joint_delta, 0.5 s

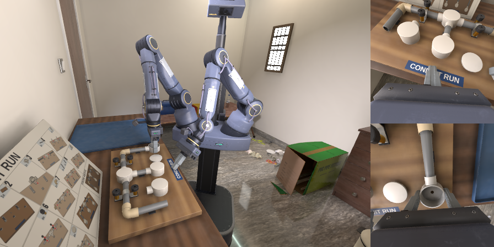R joints 24 21 12 132 -49 33 -93, 312 -275 36, 0 -1 -100, -83 -55 1, 59. L joints -64 64 -34 115 -29 -27 37, 442 -123 35, 51 -47 -72, -67 -74 1, 0. Torso joints 532. Base. Camera 1032 40 478, -91 -19 -36, -22 97 4

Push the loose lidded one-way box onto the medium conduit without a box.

R510447538488577555438515 L512514511495489524505500 T498 B500500500
